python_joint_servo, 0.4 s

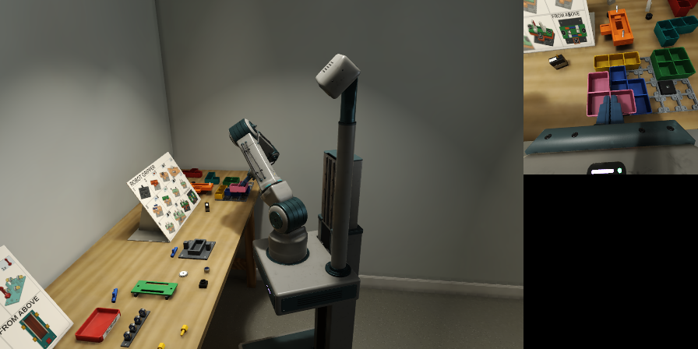R joints 64 46 -50 99 82 75 54, 115 -575 84, 60 -25 -76, -39 -92 0, 1. Torso joints 479. Base. Camera 416 1083 771, -22 -91 -35, -97 24 -2
arm.servo_j([1.116, 0.796, -0.877, 1.736, 1.427, 1.308, 0.951])
arm.gripper.move(0.001)
torso.move(0.479)
base.move(0.000, 0.000, 0.000)

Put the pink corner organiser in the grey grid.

arm.servo_j([1.112, 0.812, -0.890, 1.732, 1.435, 1.319, 0.947])
arm.gripper.move(0.000)
